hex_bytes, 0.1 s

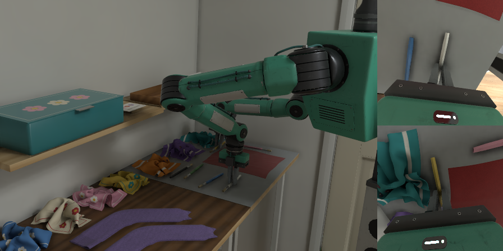R 165 675 1864, -11 99 7, 87 13 -49, 10. L 193 674 1451, 0 100 -1, 87 -1 -50, 10. Base. Camera 689, 1 30 96, 100 -3 0

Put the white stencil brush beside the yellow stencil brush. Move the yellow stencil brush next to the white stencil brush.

80180F7E4800800800FFF7FF8007E7800800800FF8800800800
